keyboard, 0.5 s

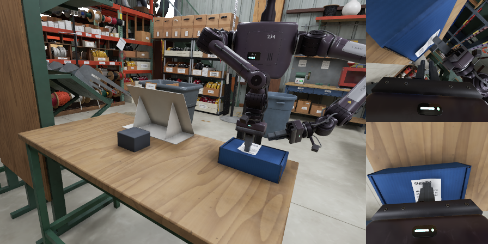R 293 338 780, -1 100 -1, -83 0 56, 0. L 402 294 821, -92 35 16, -38 -74 -55, 10. Base. Camera 427, 2 29 96, 100 -6 0

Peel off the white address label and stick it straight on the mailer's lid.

R> d6 r13 w7 L> d72 r45 s7 z39
